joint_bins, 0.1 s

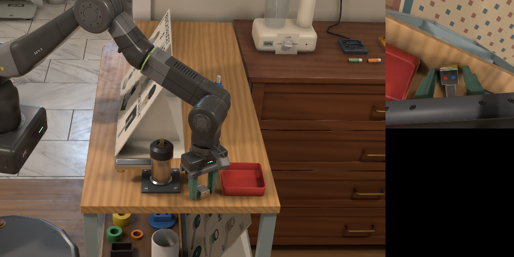R joints 13 62 50 1 67 35, 702 -199 15, 0 0 -100, -74 -67 0, 44. Torso joints 436. Base. Camera 833 -1473 1031, -11 83 -54, 99 16 5

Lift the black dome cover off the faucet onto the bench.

128 127 128 128 130 128 103 128 128 128 128
